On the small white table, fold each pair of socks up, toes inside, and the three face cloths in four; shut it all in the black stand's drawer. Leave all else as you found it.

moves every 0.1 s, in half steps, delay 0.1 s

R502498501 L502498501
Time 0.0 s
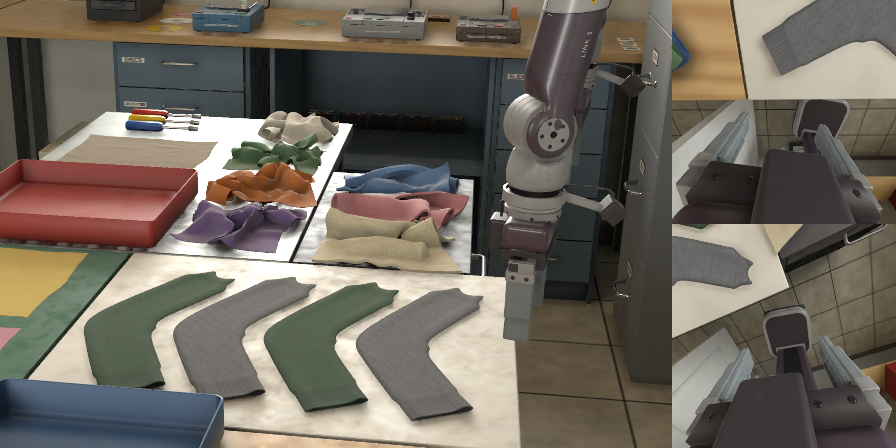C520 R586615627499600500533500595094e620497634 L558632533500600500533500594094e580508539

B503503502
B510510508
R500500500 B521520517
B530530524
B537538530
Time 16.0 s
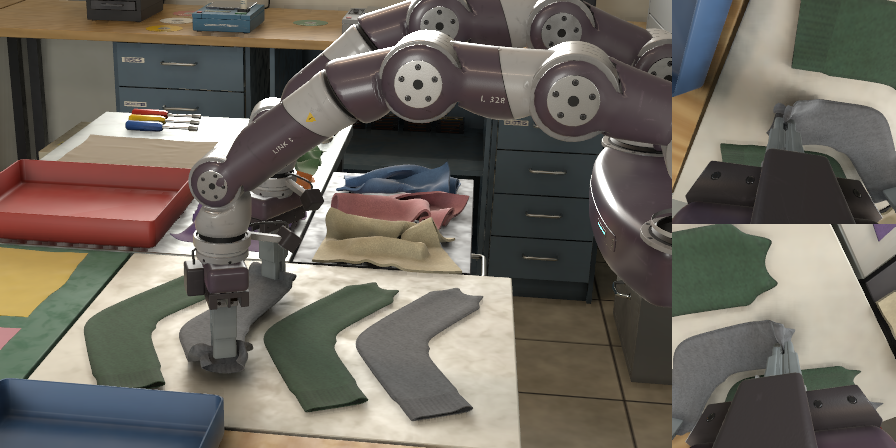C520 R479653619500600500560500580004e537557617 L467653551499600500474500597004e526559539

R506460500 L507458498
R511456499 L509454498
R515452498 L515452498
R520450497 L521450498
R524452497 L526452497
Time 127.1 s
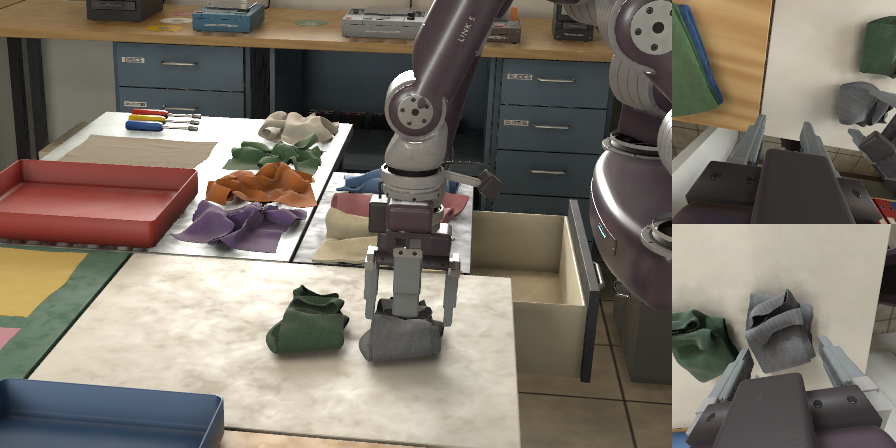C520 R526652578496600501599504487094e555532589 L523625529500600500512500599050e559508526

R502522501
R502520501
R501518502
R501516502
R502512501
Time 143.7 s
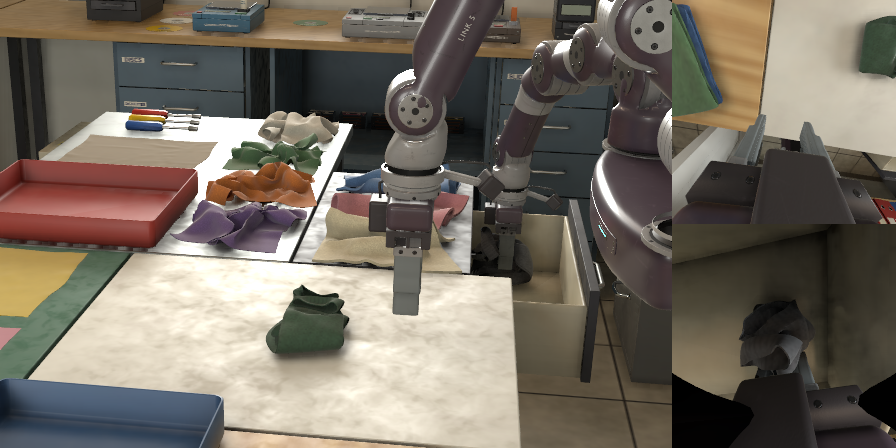C520 R587698738500600500513500599021e597589693 L523625530500600500512500599050e559508526

R494516500502498501500
R496514499
R498512499
R498510499
R500508500
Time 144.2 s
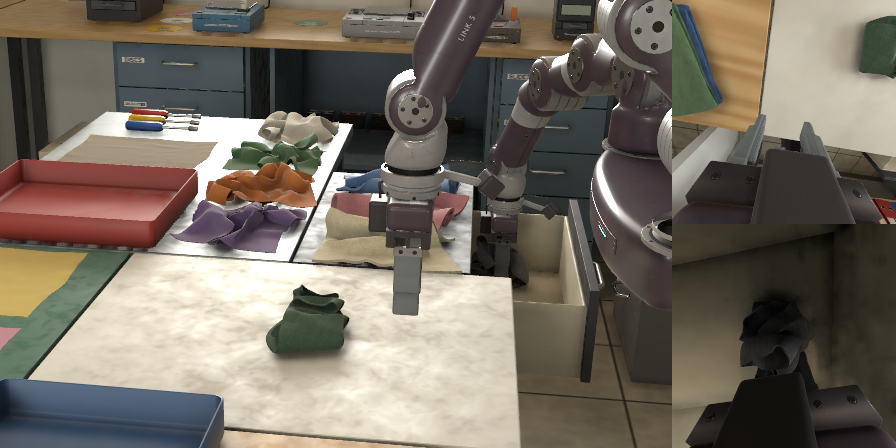C520 R586702739500600500512500599021e596595691 L523625530500600500512500599050e559508526

R500506500
R502506499
R502506499
R501504498
R501502496
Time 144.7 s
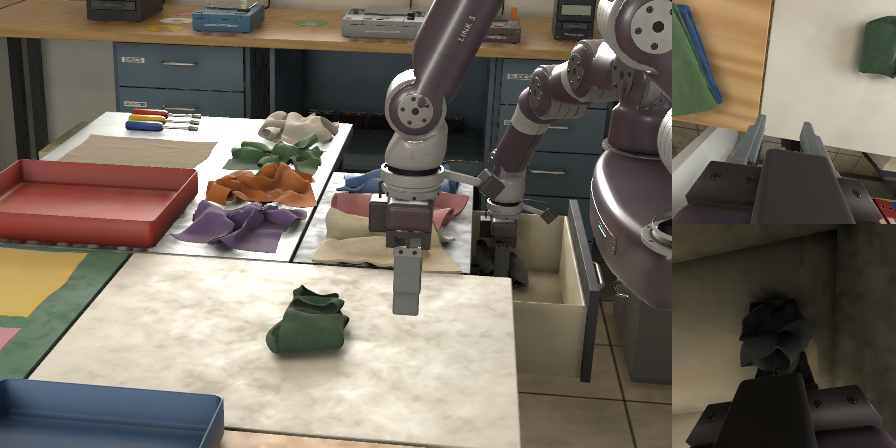C520 R586704739500600500512500599021e596598690 L523625530500600500512500599050e559508526

hold
hold
R501500498
hold
R501500498500500500509
hold
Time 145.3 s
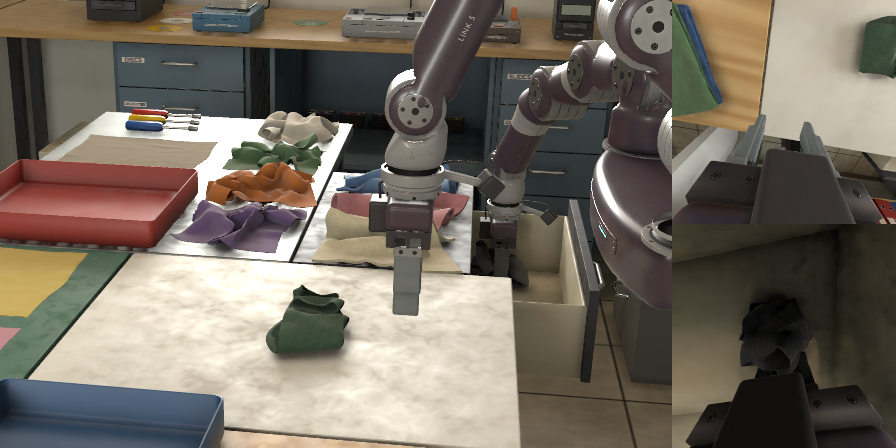C520 R586705739500600500512500599021e596599690 L523625530500600500512500599050e559508526

R502500499500500500515
R501500498
R501498496500500500512
hold
R501498496500500500512
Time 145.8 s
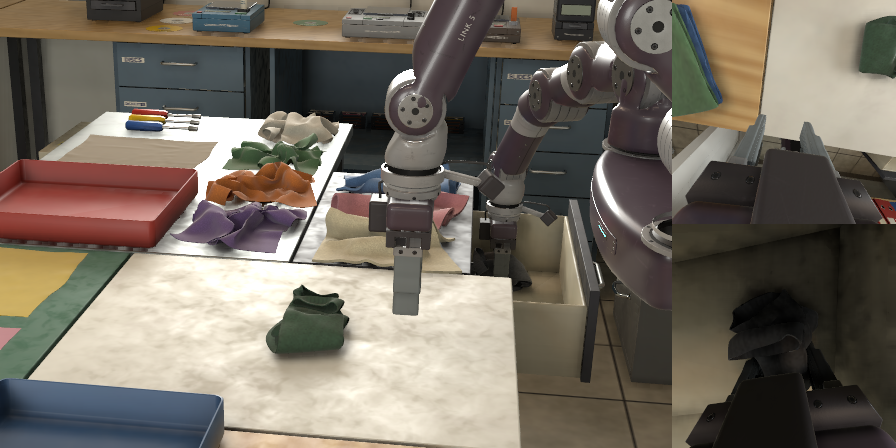C520 R586705739500600500512500599054e596599690 L523625530500600500512500599050e559508526

R502498494
R502498494500500500512
R501498496
R499498496502500501512
hold
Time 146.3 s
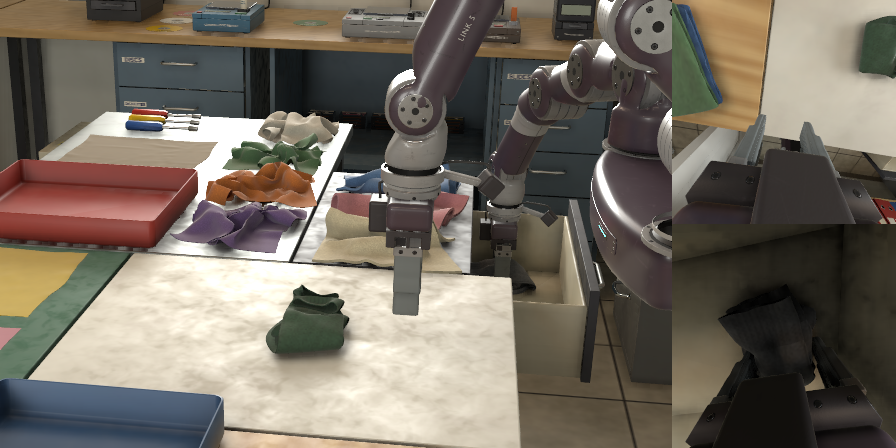C520 R586705738500600500512500599078e596599690 L523625530500600500512500599050e559508526

R502498494500500500500
hold
R501498496
hold
hold
hold
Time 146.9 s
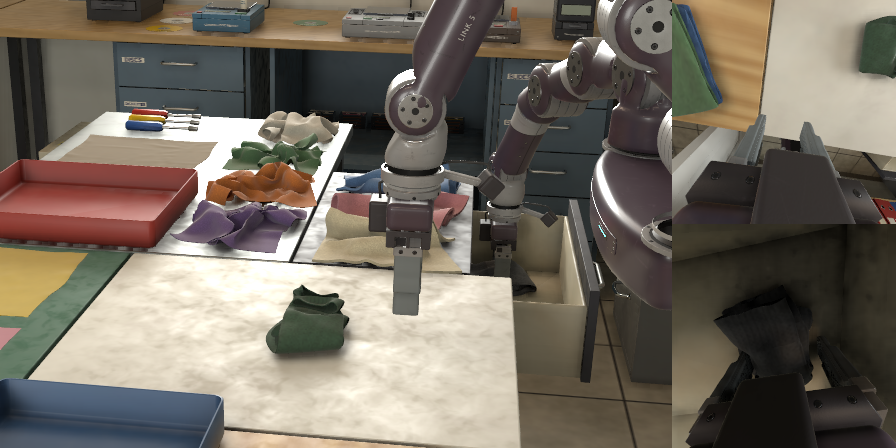C520 R586705737500600500512500599090e596598690 L523625530500600500512500599050e559508526

hold
R501498496
hold
R501496496
hold
R501498498
hold
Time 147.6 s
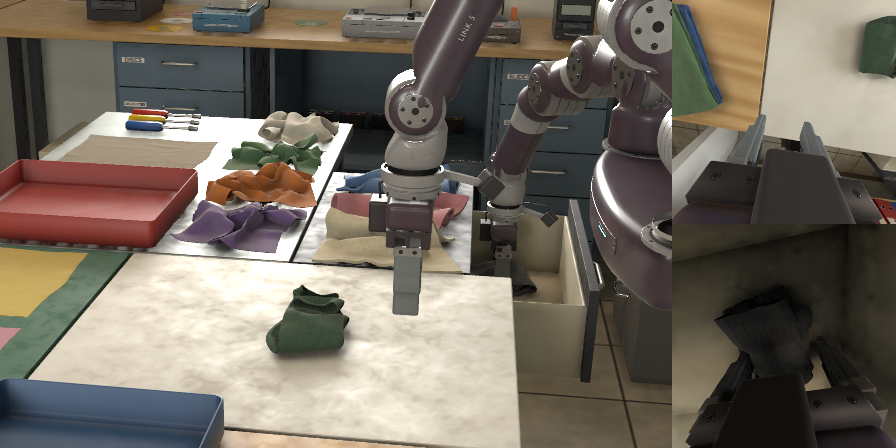C520 R586705737500600500512500599090e596597690 L523625530500600500512500599050e559508526

hold
R502486499
R503476497500500500503
R502468499
R503464497
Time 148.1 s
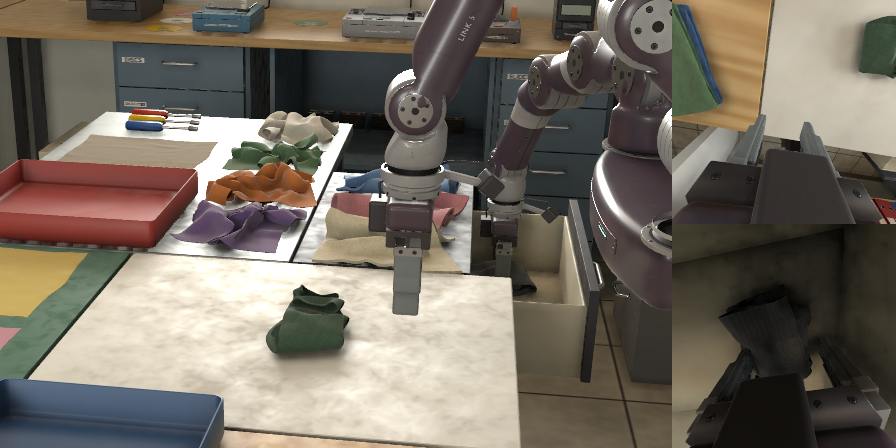C520 R586702737500600500512500599093e596594691 L523625530500600500512500599050e559508526

R505462497
R507460498
R507458496
R508454494
R509450492500502500500
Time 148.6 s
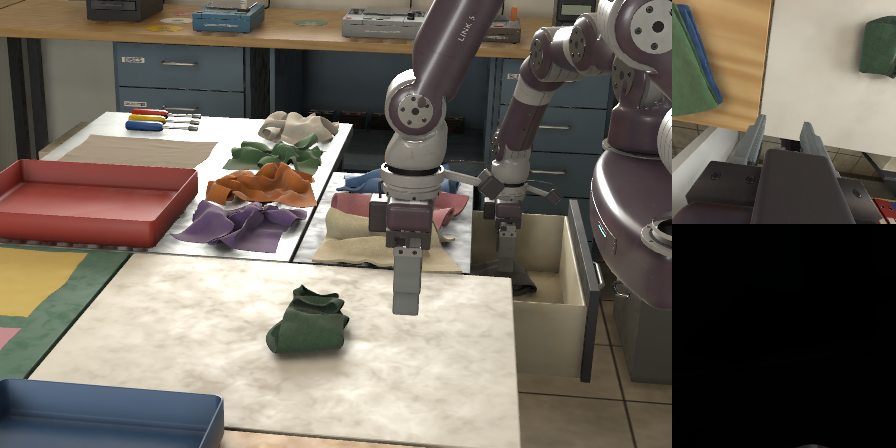C520 R587693736500600500512500599093e596583693 L523625530500600500512500599050e559508526

R510448488
R510444486500502500500
R513442485
R515438484498504499500
R516434482
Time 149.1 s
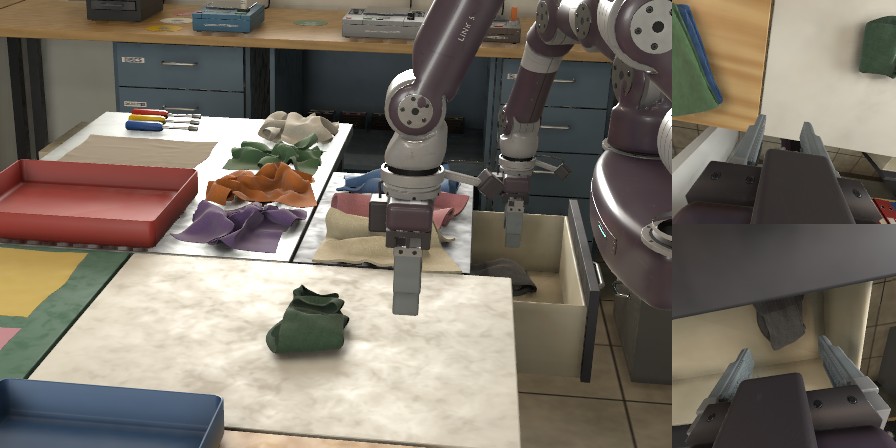C520 R589679733500600501514499599093e597567692 L523625530500600500512500599050e559508526

R516432482498504499500
R516434482500504500500
R512458487
hold
R501498498
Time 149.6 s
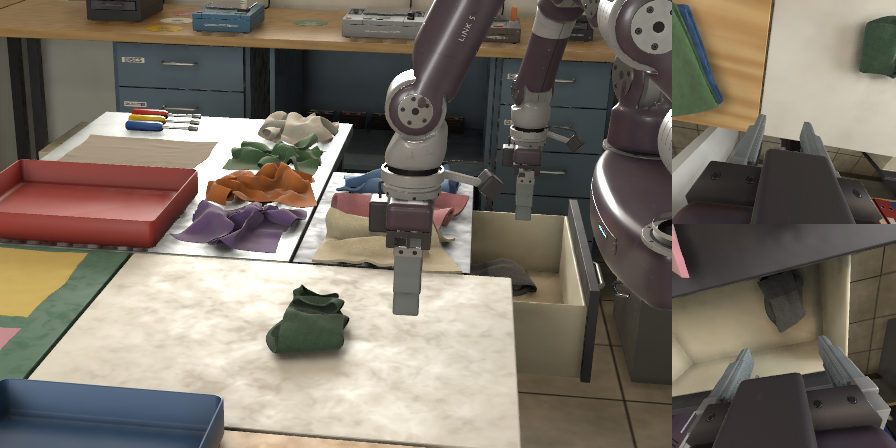C520 R593665730500600501517499599093e600551689 L523625530500600500512500599050e559508526

hold
hold
hold
R501466490499506502500
R499438481499510502500
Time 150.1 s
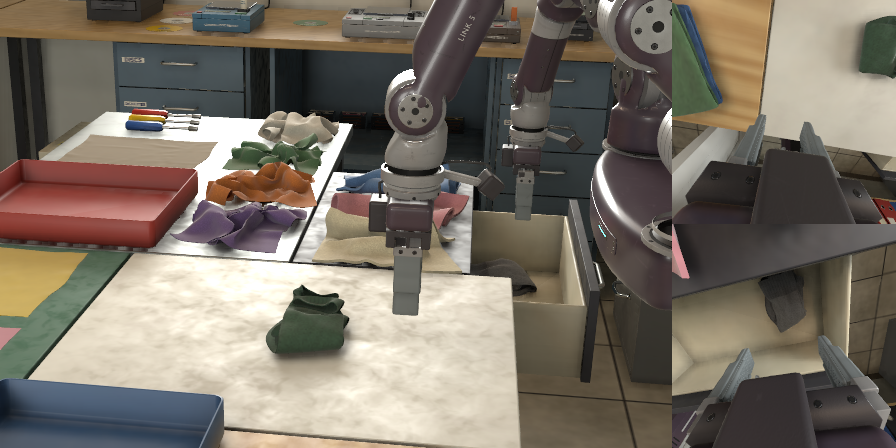C520 R593665729500600500517500599093e600551689 L523625530500600500512500599050e559508526

R498426472500512500500
R495430467498512499500
R494436463498514499500
R493444460498514499500
R492450456498514499500
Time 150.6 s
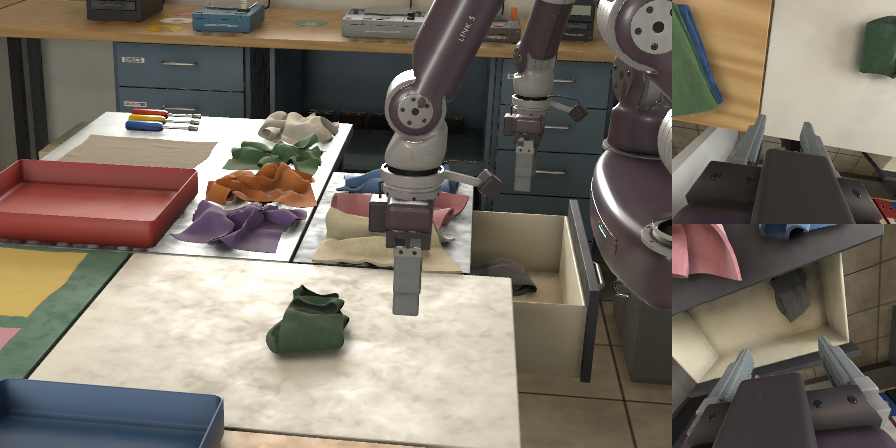C520 R591647722500600500528500596093e600536682 L523625530500600500512500599050e559508526

R491456453498516499500
R490464449498518499500e493456473 Le500500500
R485470444499520502500
R479474437499522502500
R473476429498524499500
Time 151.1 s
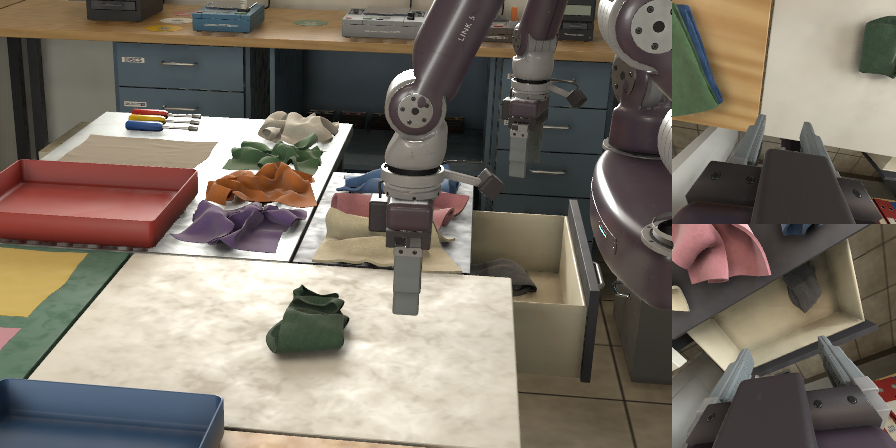C520 R588638710499600500543500590093e598524673 L523625530500600500512500599050e559508526

R466476423498524499500
R461476420498526499500
R458478417498526499500
R456482414498526499500
R455486414499526502500
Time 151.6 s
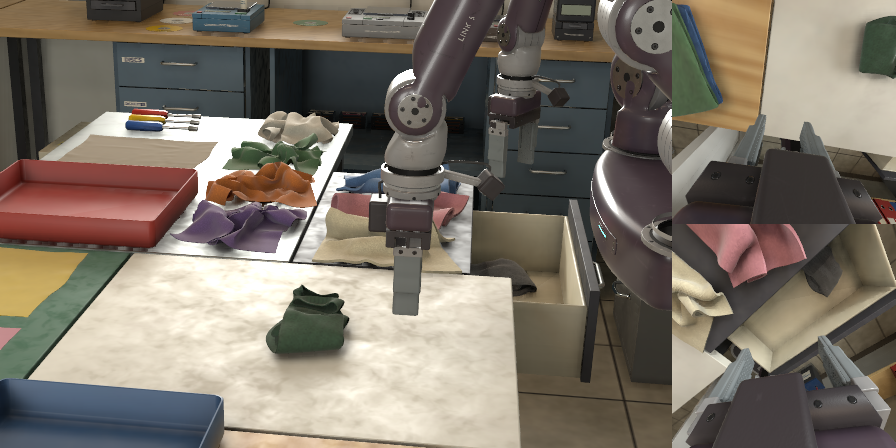C520 R578633690500600500563500578093e593515661 L523625530500600500512500599050e559508526

R453488413499528502500
R453490413498526501500
R452492415498524499500
R452496417498524499500
R447498418499524502500
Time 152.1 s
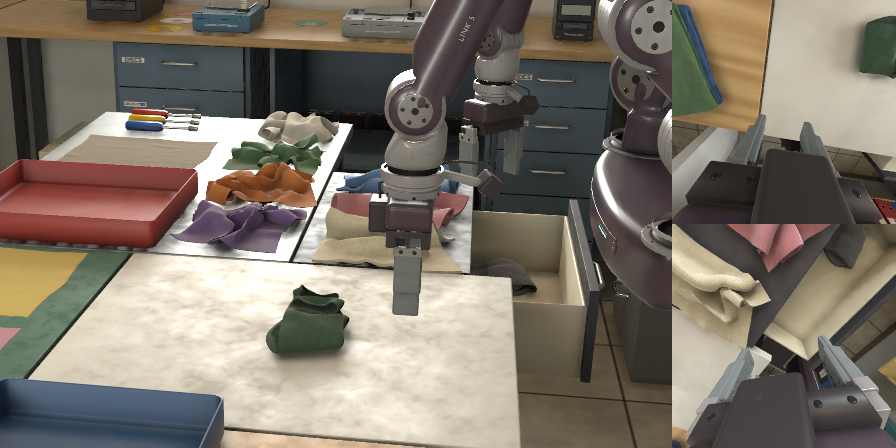C520 R565630668501600501579499561093e585510648 L523625530500600500512500599050e559508526

R442500412497526503500
R439500411497526503500
R435500410498524501500
R429502408499524502500
R427504408499524502500
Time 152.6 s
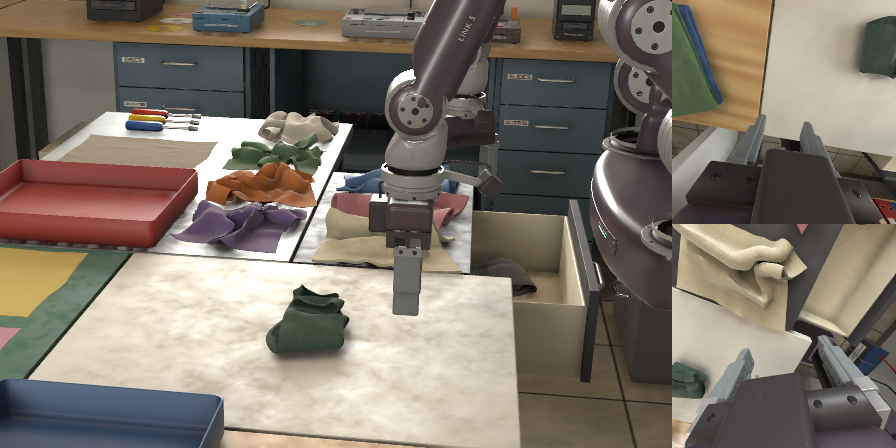C520 R548631646500600500591500542093e576510635 L523625530500600500512500599050e559508527

R425504407497524503500
R425504407497526503500
R425504409497524503500
R424506411497522503500
R427508414497522503500
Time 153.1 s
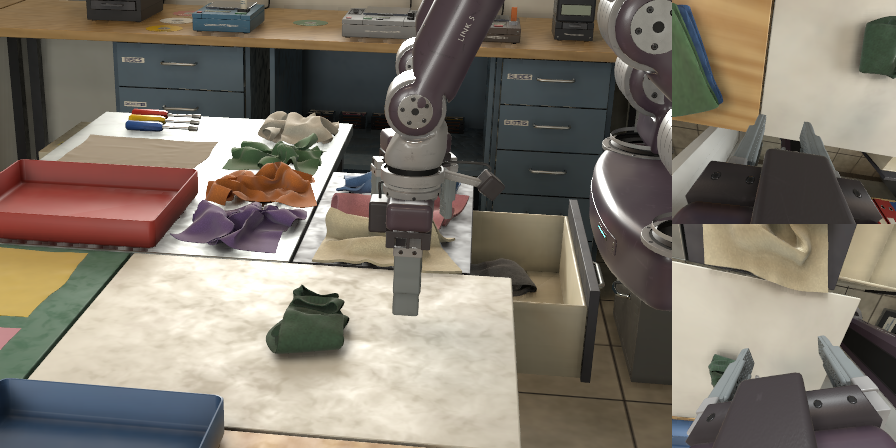C520 R528632622499600500598501521093e565515620 L523625529500600500512500599050e559508527

R430508419499522504500
R435506424499520504500
R440508428499516504500
R444508434497516503500
R452510442497514503500
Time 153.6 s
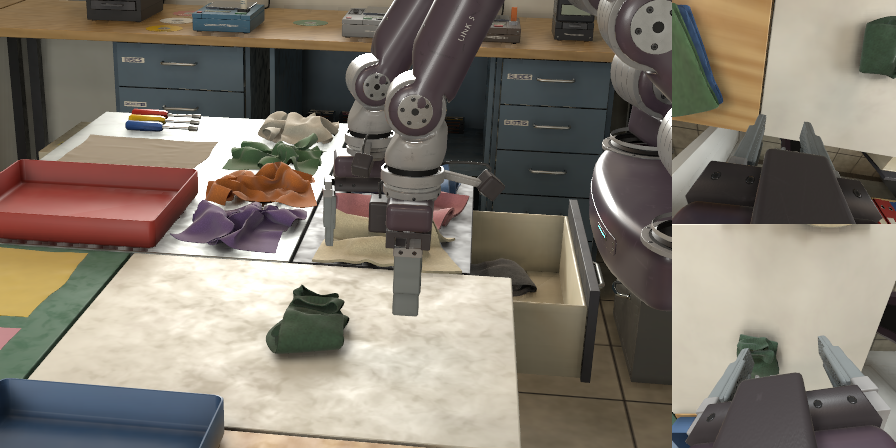C520 R511635602498600501600502503093e556522608 L523625529500600500512500599050e559508526

R457510448499512504500
R464512454499510504500
R470514460499508504500
R473516465499508504500
R474520467499508502500
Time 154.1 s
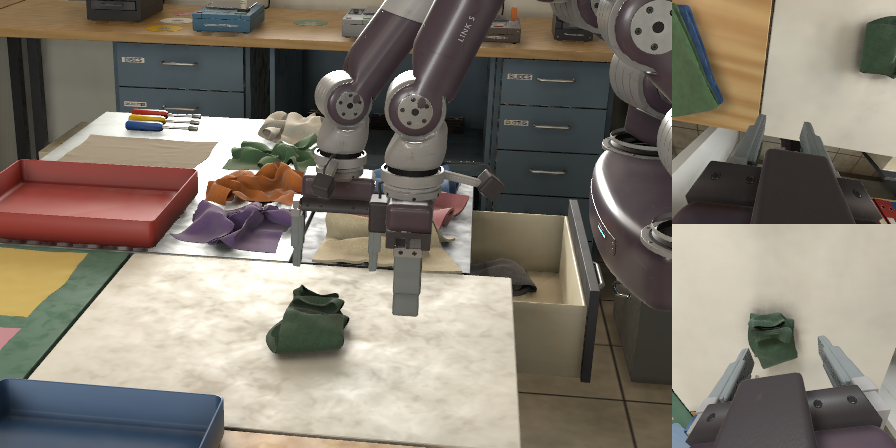C520 R500638590496600500600504493093e551530601 L523625529500600500512500599050e559508526

R477524470499506502500
R481526473499504502500
R484526477499504502500
R487524481
R493514490499502502500
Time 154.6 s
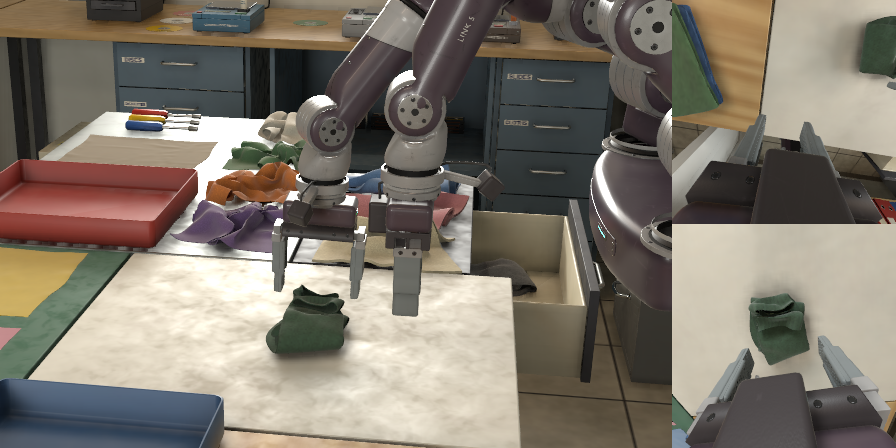C520 R495645582496600501599504488093e546539596 L523625529500600500512500599050e559508526

hold
R502498501499500502500
hold
R502502501
R501516502
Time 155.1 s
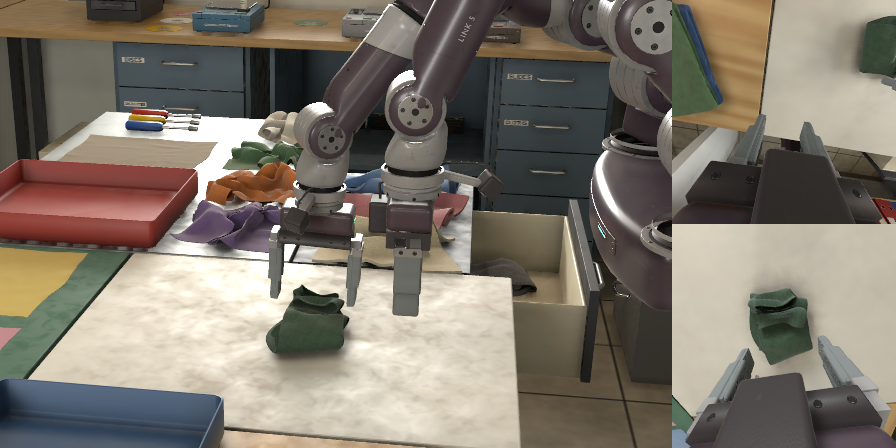C520 R494646581495600500599505487093e546541595 L523625529500600500512500599050e559508526

R499530502
R499534502
R498532501
R500530500
R502526501
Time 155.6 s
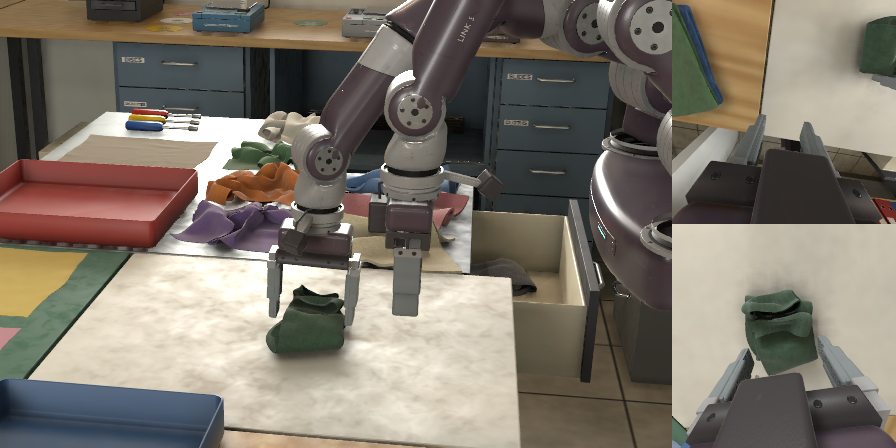C520 R493654582495600501599505487093e543547595 L523625529500600500512500599050e559508526

R502520501
R502518501
R502516501
R502514501
R501512502
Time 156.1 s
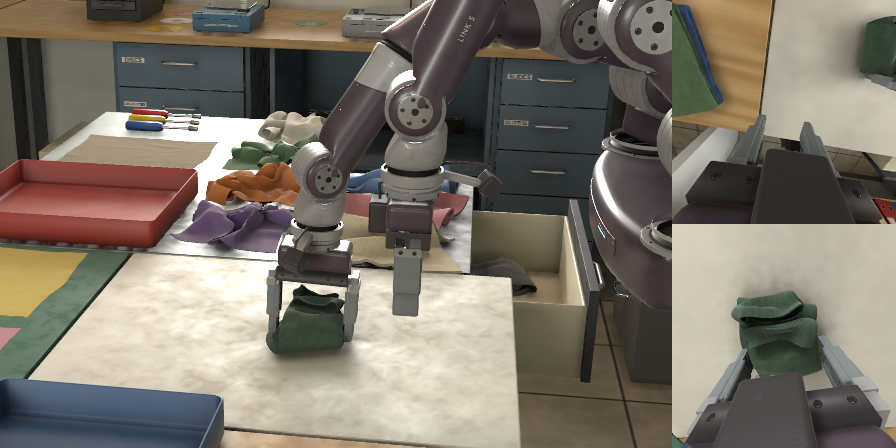C520 R493660581495600500599505487093e542551594 L523625529500600500512500599050e559508526

R501510502
hold
hold
hold
R502502501500500500497
hold
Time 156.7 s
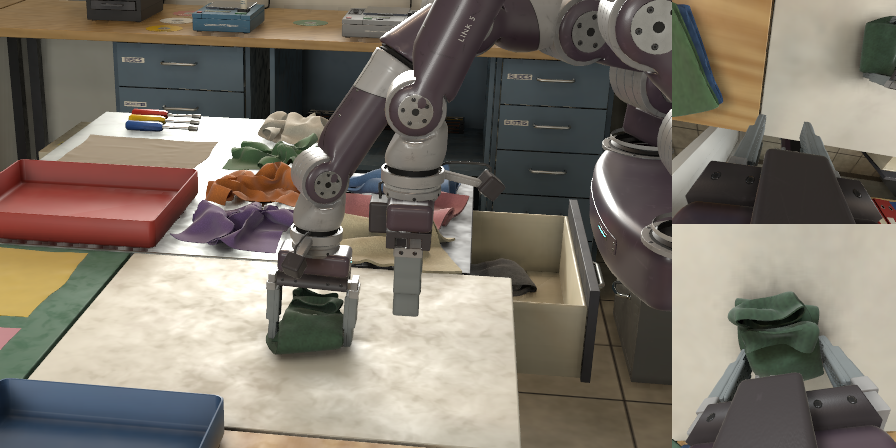C520 R493661582495600500599505487093e541553594 L523625529500600500512500599050e559508526

R502502501499500502497
hold
R504504501500500500497
hold
R502504501500500500497
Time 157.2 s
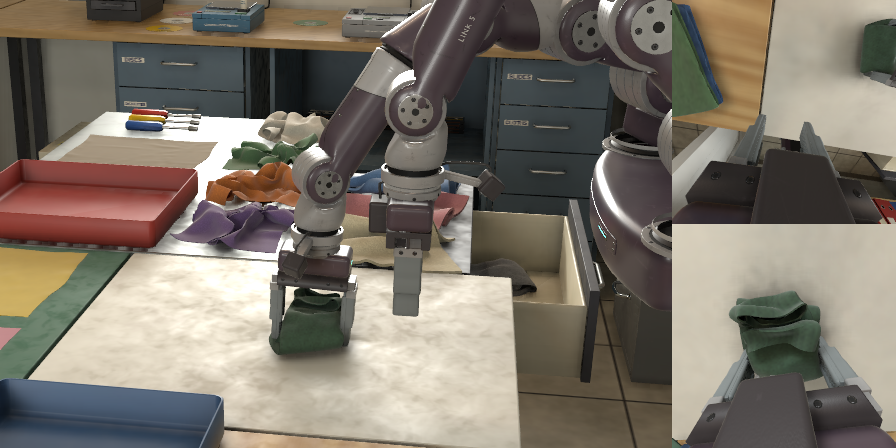C520 R493661582495600500599505487084e542553594 L523625529500600500512500599050e559508526

hold
R502502501500500500497
hold
R502502501500500500497
hold
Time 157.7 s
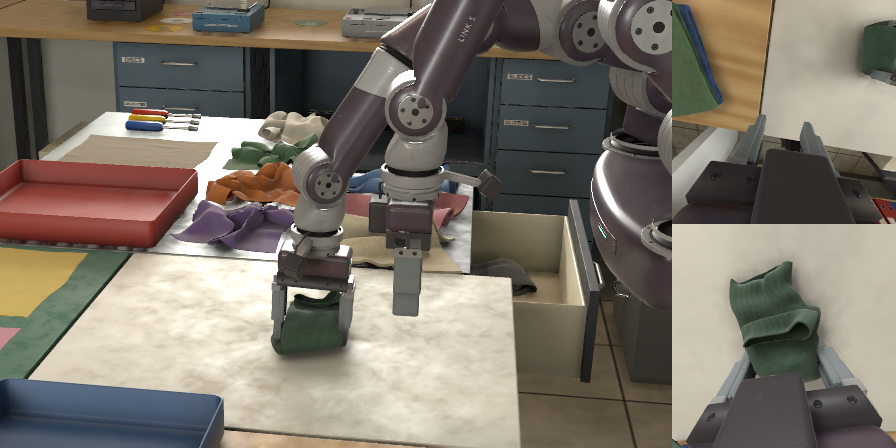C520 R493661582495600500599505487079e542553594 L523625529500600500512500599050e559508526

R504502501500500500497
hold
R504504501500500500497
hold
R504504501500500500497
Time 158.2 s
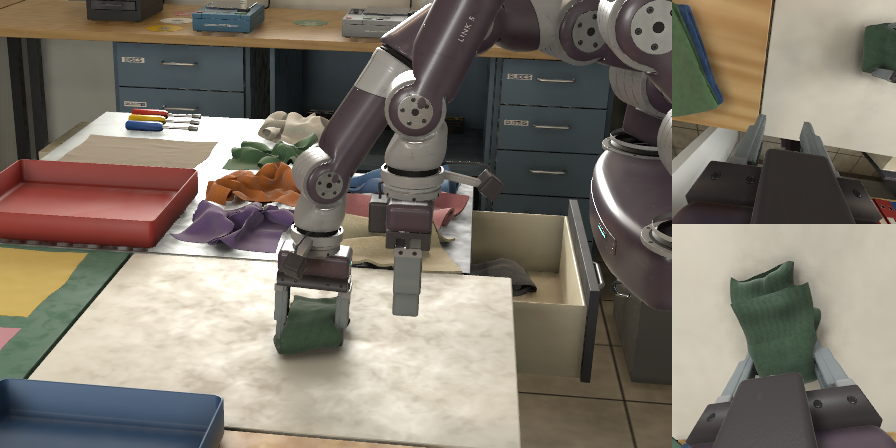C520 R493661581494600500599506487070e542553594 L523625529500600500512500599050e559508526

hold
R504502501501500498497
hold
R504504501500500500497
hold
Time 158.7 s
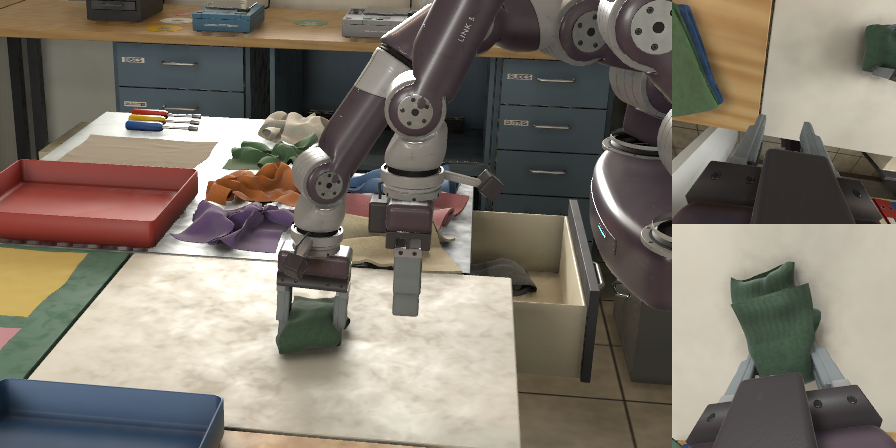C520 R493661581494600501599506487065e542553594 L523625529500600500512500599050e559508526

R504502501499500498497
hold
hold
R504504501500500500500
R504504501500500500497
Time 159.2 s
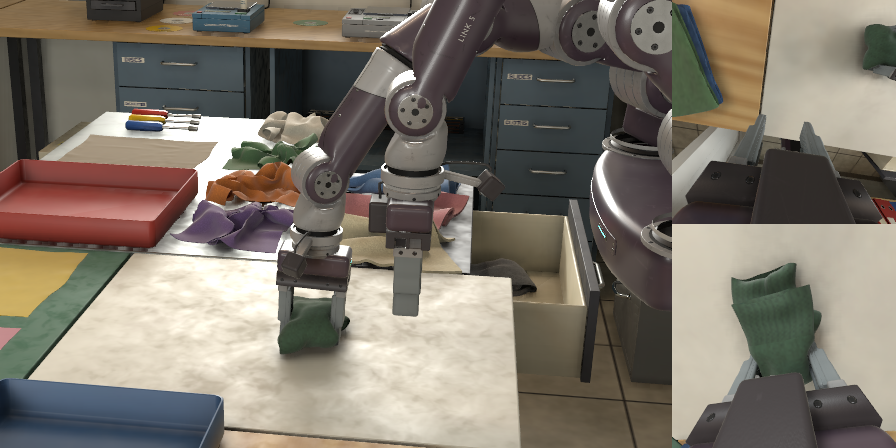C520 R493661581494600500599506487059e542553594 L523625529500600500512500599050e559508526

R504502501501500498496
R506502502501500498500
R506504502501500498497
hold
R506502502501500498497
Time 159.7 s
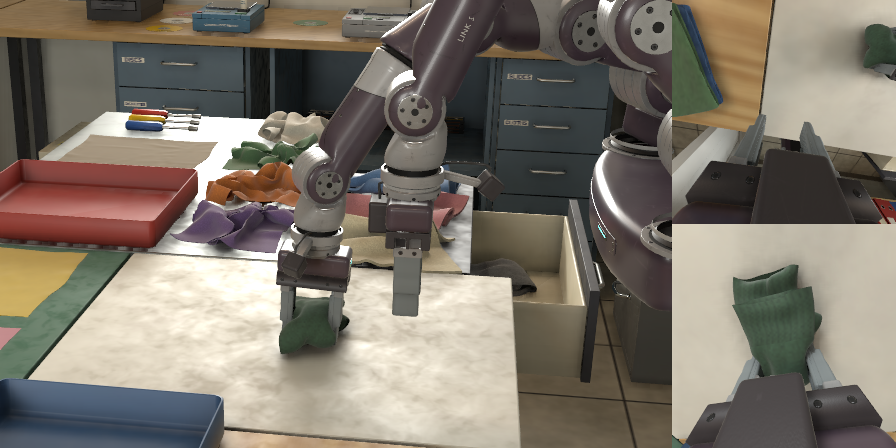C520 R493661581494600500599506487053e542553594 L523625529500600500512500599050e559508526

hold
R504504501501500498497
hold
R506504502501500498497
hold
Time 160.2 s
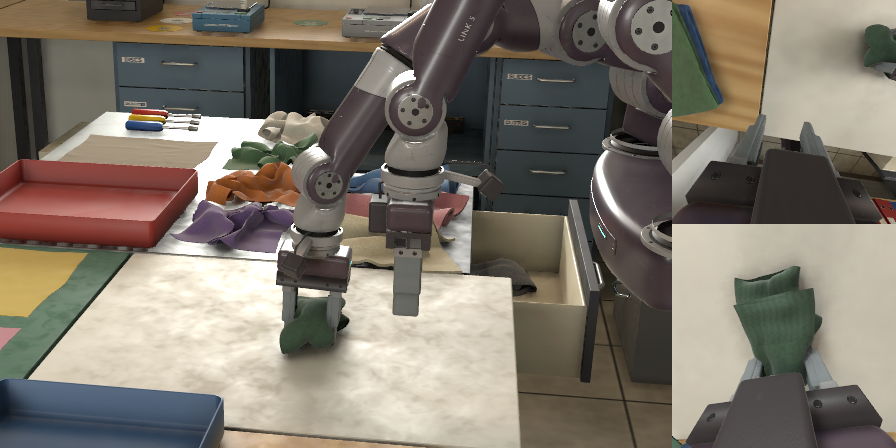C520 R493661581494600501599506487048e542553594 L523625529500600500512500599050e559508526

R506504502499500498497
hold
R505504504500500500497
hold
R506504502501500498497
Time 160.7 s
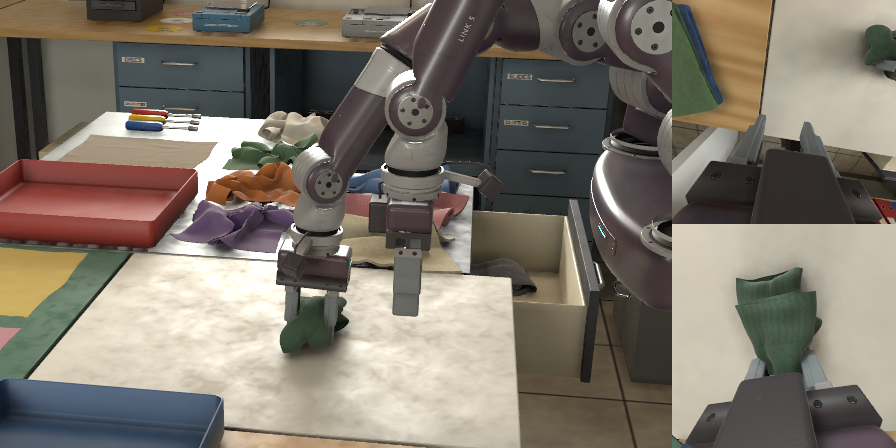C520 R493661581494600500599506487040e542553594 L523625529500600500512500599050e559508526

hold
R506504502501500498497
hold
R506504502501500498497
hold
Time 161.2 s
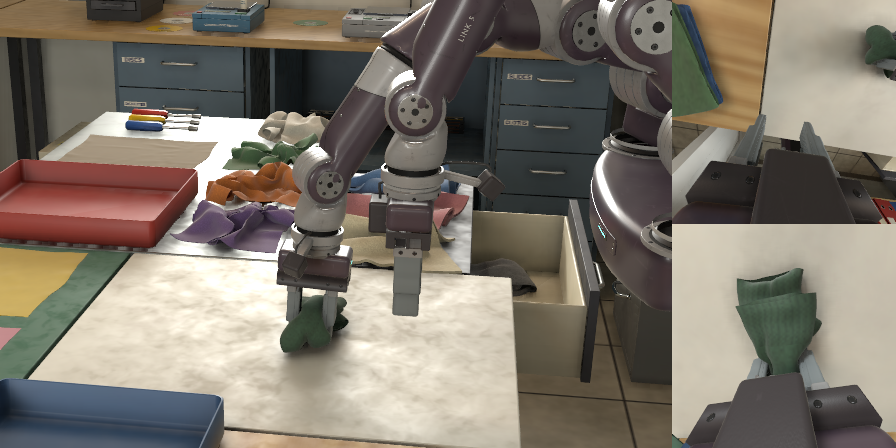C520 R493661581493600500599507487036e542553594 L523625529500600500512500599050e559508526

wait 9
R506500502
R506494502
R504488501501500498497
R502484501500500500496
R503478503498500499500
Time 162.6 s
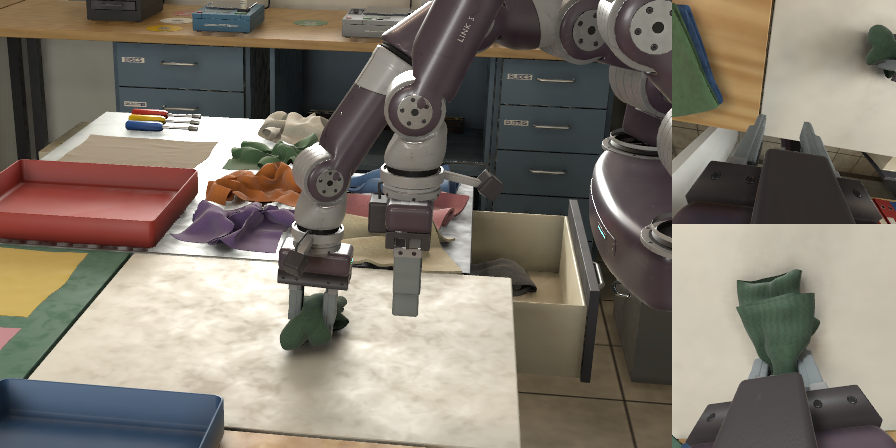C520 R493660582494600501599506487033e542552594 L523625529500600500512500599050e559508526

R504476507498500499497
R507472512501498498500
R510470515
R511466520501496498500
R514464525499496496500
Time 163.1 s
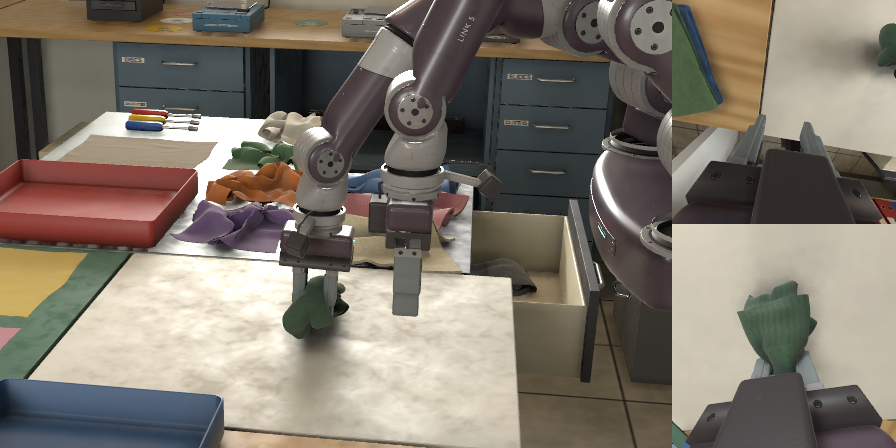C520 R494654584495600500599505488029e543546596 L523625529500600500512500599050e559508526

R514460529499496496500
R517456534499494496500
R519454535499494496500
R519456535499494496500
R512470522
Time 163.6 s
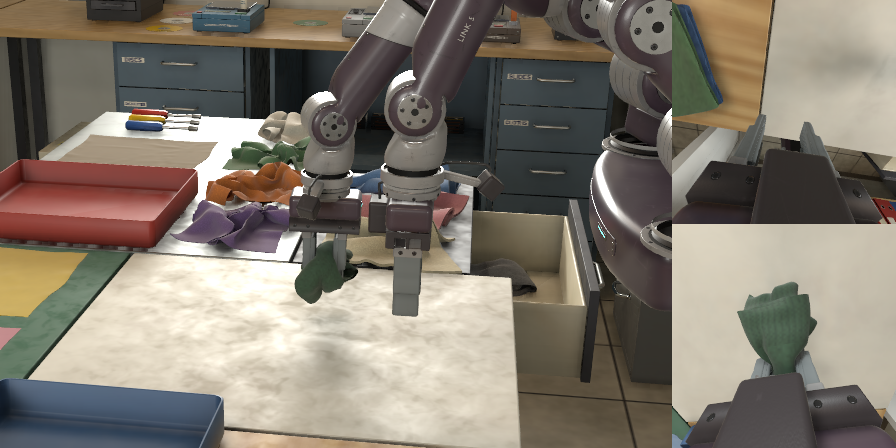C520 R498643591498600499600502493029e547537601 L523625529500600500512500599050e559508526

hold
R501498502
hold
R502498501
hold
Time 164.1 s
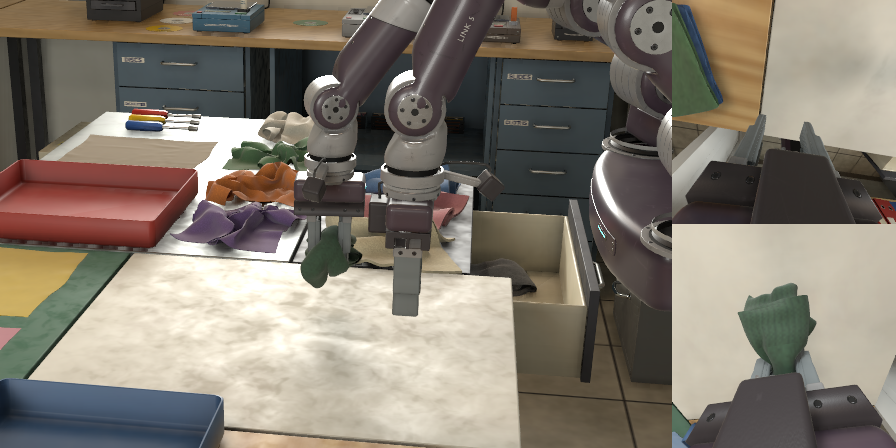C520 R499640594500600499600500494029e548534603 L523625529500600500512500599050e559508526

hold
R503498503
hold
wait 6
R521492521500496500500
R542486542500492500500
